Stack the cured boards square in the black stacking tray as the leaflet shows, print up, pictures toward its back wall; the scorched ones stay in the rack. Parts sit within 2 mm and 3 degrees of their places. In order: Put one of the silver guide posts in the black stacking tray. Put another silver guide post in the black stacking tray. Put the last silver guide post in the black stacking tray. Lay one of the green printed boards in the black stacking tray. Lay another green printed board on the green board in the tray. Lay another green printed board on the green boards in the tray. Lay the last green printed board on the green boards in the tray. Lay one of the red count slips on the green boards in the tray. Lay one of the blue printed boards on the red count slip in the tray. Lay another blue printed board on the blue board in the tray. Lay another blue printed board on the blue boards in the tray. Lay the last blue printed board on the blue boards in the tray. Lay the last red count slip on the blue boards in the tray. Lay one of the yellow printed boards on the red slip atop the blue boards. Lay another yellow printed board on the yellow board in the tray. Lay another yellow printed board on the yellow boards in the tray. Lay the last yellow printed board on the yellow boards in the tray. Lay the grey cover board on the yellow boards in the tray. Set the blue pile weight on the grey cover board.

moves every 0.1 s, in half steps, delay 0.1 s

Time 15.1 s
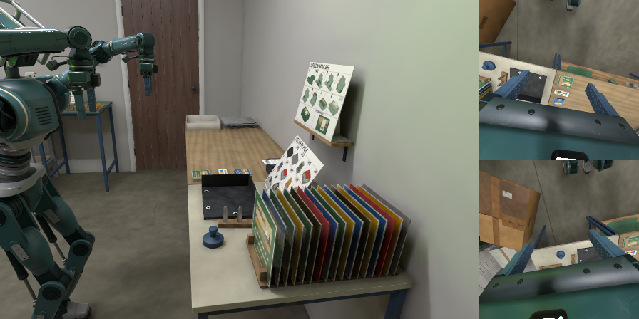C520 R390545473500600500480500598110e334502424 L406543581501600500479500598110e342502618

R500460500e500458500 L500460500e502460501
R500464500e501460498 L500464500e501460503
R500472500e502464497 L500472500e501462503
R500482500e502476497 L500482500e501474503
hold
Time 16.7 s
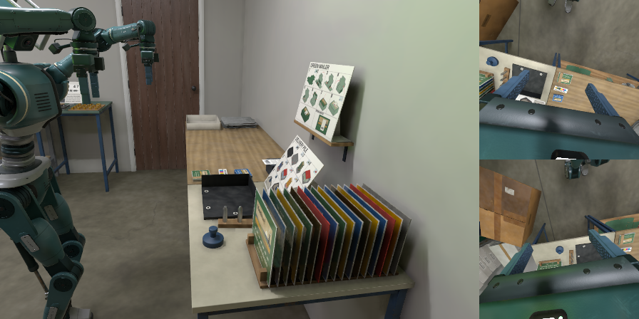C520 R396535472500600500477500597110e341490422 L408532581501600500476501597110e343490617

B516476524
B518473527
B519471529
B521469531
B522466534
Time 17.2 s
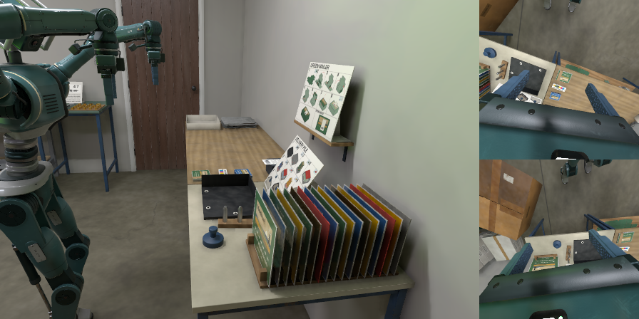C520 R412535471500600500468500595110e362490416 L414532581501600500468500595110e346490611

B524465536
B525463537
B526462538
B526461539
B526461539
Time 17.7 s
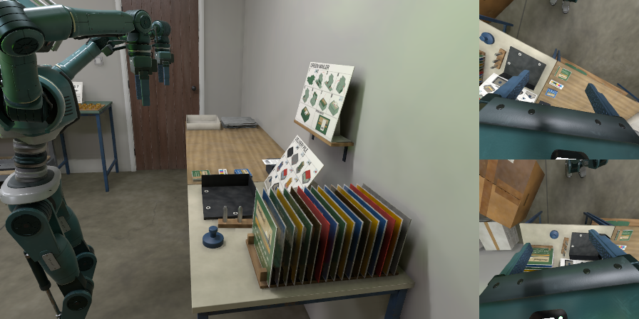C520 R436535473500600500456500590110e393490412 L424532582501600500456501590110e352490603

B527460540
B527460540
B527461540
B527461540
B526461539
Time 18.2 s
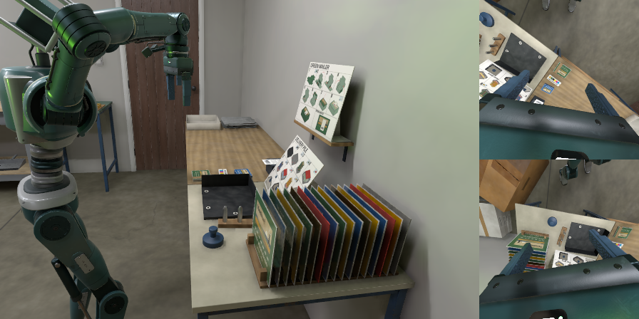C520 R462535478500600500444500583110e428490412 L434532584501600500443500582110e360490595

B525462538
B524464536
B524465535
B523467533
B521469531
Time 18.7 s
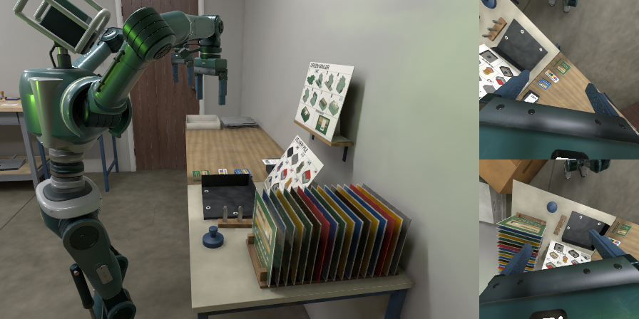C520 R484535487500600500433500574110e461490417 L442532588501600500432500574110e368490589

B518472528
B517474526
B515477523
B513480520
B511483517
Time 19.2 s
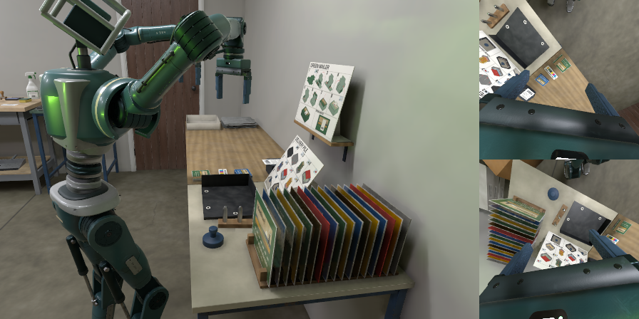C520 R501535495500600500426500567110e484490423 L449532592501600500425500567110e375490585

B509486514
B507490511
B504493507
B502496504
hold
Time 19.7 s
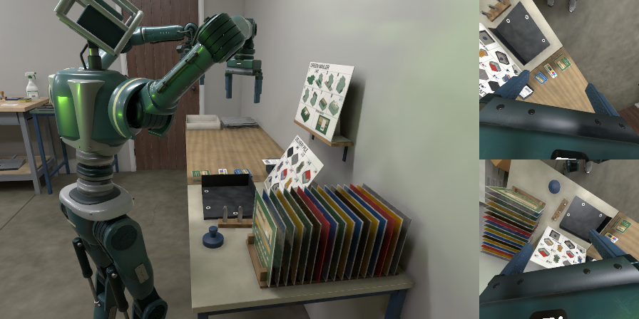C520 R508535500500600500423500563110e495490427 L452532594501600500422500563110e378490583

hold
hold
hold
hold
hold
R502500497
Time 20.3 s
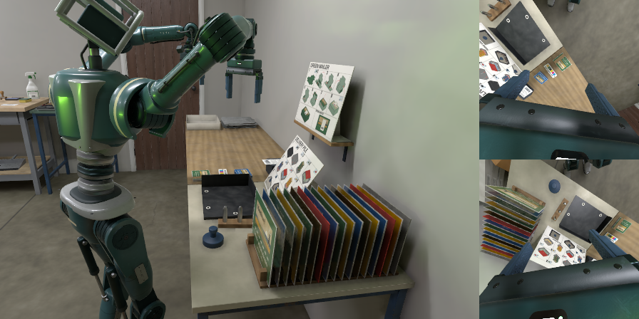C520 R508535500500600500423500563110e495490427 L452532594501600500422500563110e378490583

R506502492500502500500
R511506484500506500500
R517512475501508498500e497512476
R523516467503510499500e493514468
R526520459503512499500e495520462
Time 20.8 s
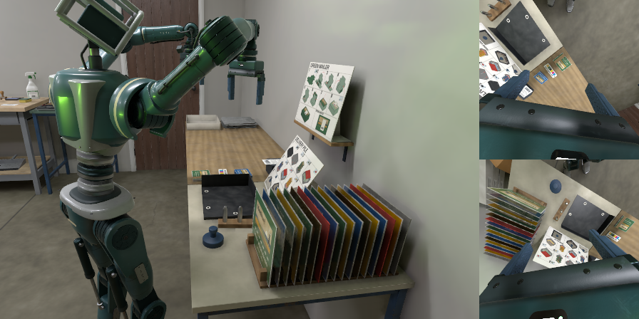C520 R510536497501600501425500566110e495492424 L452532594501600500422500563110e378490583

R526524455502514501500e497528459
R526532452502514501500e498536457
R524540451502514504500e499544456
R519548452502512504500e499550456
R515556457504510505500e501554460
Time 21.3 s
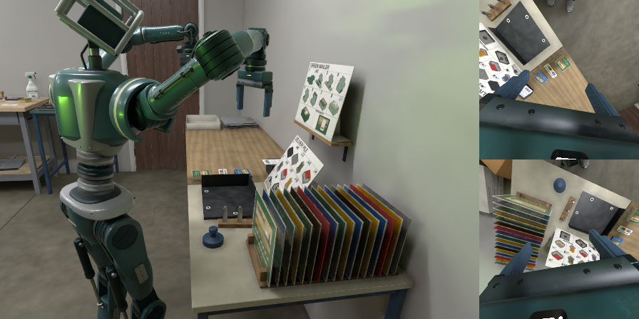C520 R517544485499600503433497574110e495500413 L452532594501600500422500563110e378490583

R510562465503508507500
R503568475502504508500
R493574485502500508500e514570480
R487574498502496508500e517576485
R480572511503492507500e521574498
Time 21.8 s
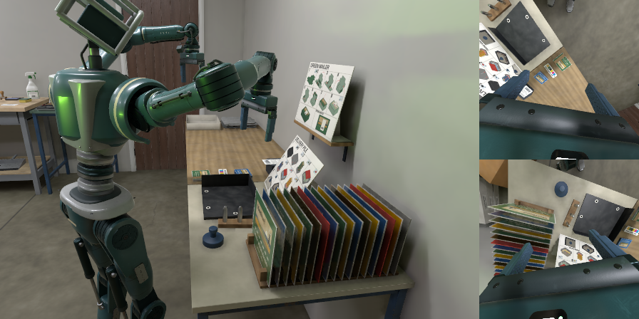C520 R519560477493600506438491578110e496516404 L452532594501600500422500563110e378490583

R476570520503488507500e523570506
R470566530501484506500e527566517
R465558539501482503500e531556526
R463552543500478500500
R462544544501476498500e530546538
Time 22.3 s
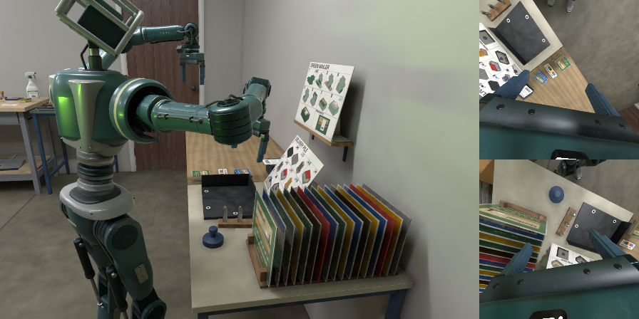C520 R512578483487599507430486570110e503534407 L452532594501600500422500563110e378491583

R460538543499476497500e529534542 Le500498500
R462532541499476494500e528526544
R463526543498474492500e531514550
R465522539498474492500e526508547
R474514531498478492500e520504541
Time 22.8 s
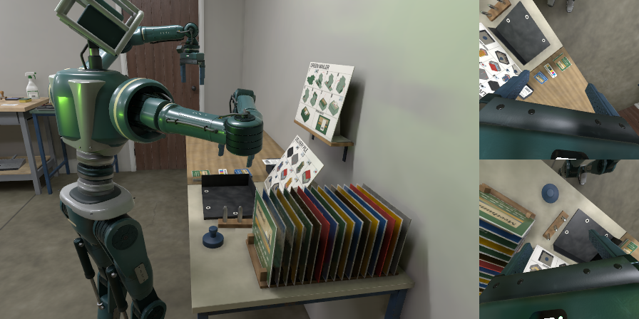C520 R502588494490599503416490553110e510542418 L452532594501600500422500563110e378490583

R476512525498480492500e518502534
R481510521498484492500e514498532
R484506516498486492500e512494525
R489504512497490493500e510496521
R493504507499492494500e506496516
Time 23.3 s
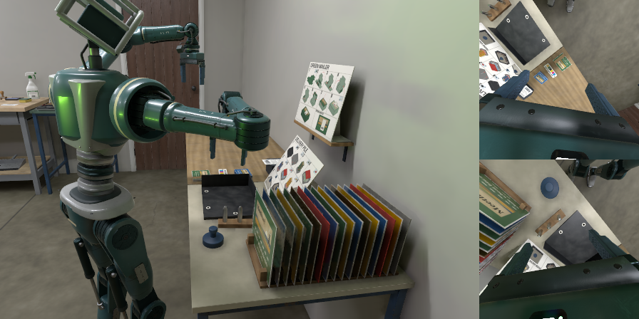C520 R497590501498600501407498538110e514542427 L452532594501600500422500563110e378490583

R495502504
hold
hold
hold
R500548500500500500460
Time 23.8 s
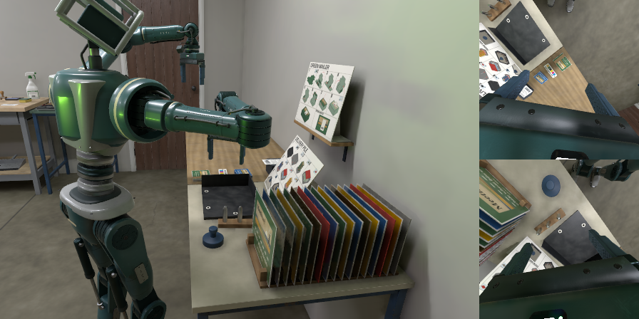C520 R495591502500600500406500534110e515542430 L452532594501600500422500563110e378490583

R500596500500500500460
R499620497500498500460
R501618498500498500460
R498614499500500500460
R498608499500500500462
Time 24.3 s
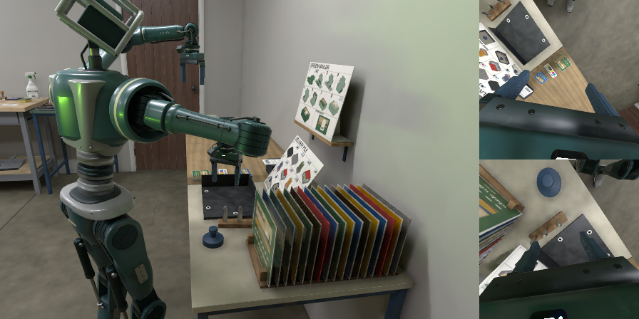C520 R496616502500600499406500534073e515548430 L452532594501600500422500563110e378490583

R500584500
R500560500
R500530500
hold
R500500500
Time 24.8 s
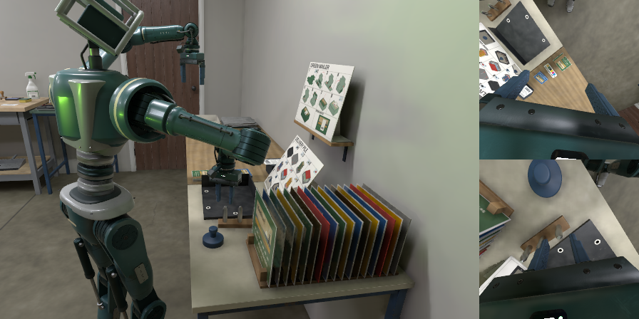C520 R495632502500600500406500534040e515555433 L452532594501600500422500563110e378490583

hold
hold
R502524501
R503546502e501512516
R501556503
R502550501
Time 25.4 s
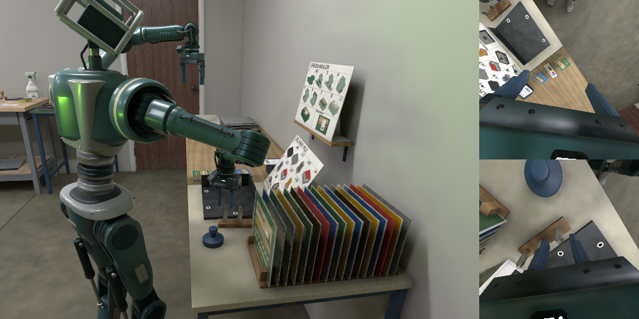C520 R496638502500600499406500534040e515556434 L452532594501600500422500563110e378490583

R500540500
R500524500
R500510500
hold
R500500500
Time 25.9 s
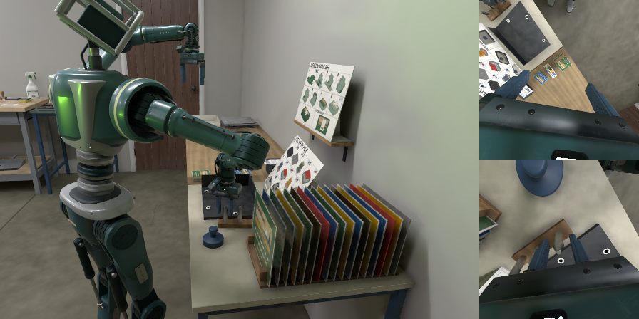C520 R496646502500600500406500534040e515559437 L452532594501600500422500563110e378490583

R500500500500500500460
hold
hold
hold
hold
hold
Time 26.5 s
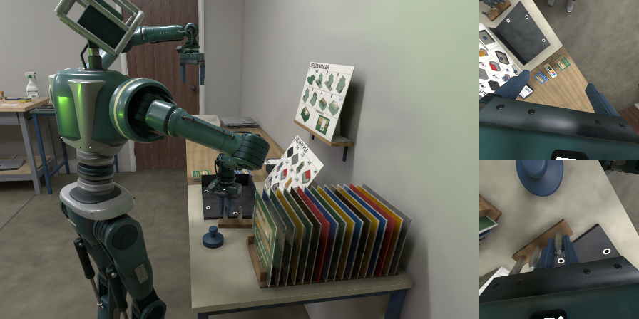C520 R496646502500600500406500534017e515559437 L452532594501600500422500563110e378490583

hold
hold
R500482500
R499460502
R498428506
R495412518
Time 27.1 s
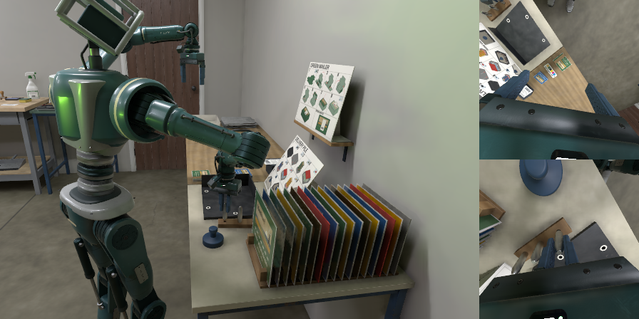C520 R496640503500600500406500534017e515558436 L452532594501600500422500563110e378490583

R480434554
R465470590500500500500
R456492613
R455498622
R453500621e487524627
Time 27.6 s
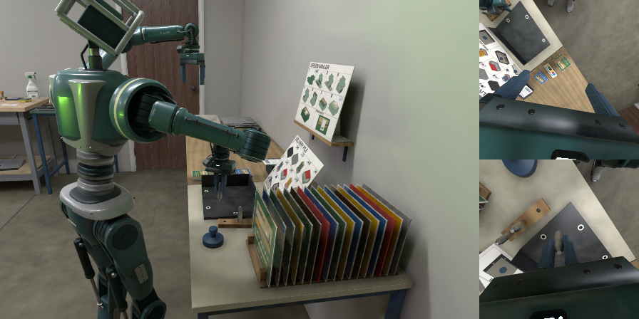C520 R488629522500600500406500534017e517559450 L452532594501600500422500563110e378490583

R452500618e477518625
R453498621e467514621
R453500621e458512617
R454502619
R457508611
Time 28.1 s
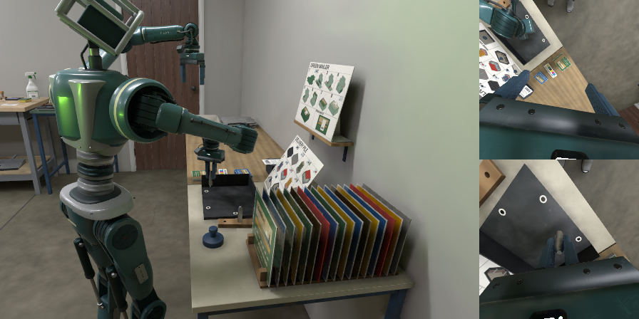C520 R476629553500600499406500534017e510564483 L452532594501600500422500563110e378490583

R466528584503500499500
R481548552
R492554522
R498544506
R503526499
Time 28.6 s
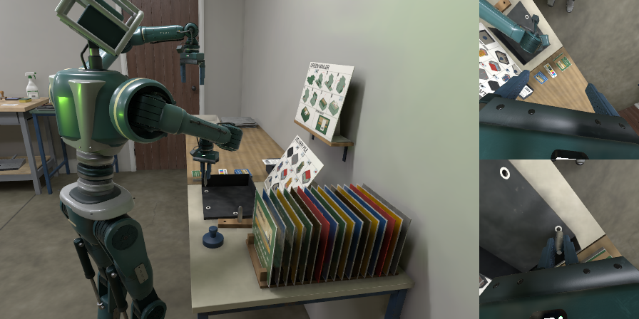C520 R470638569500600500406500534017e498568501 L452532594501600500422500563110e378490583

R501510498
hold
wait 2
R502502501
R503506502
R503510502
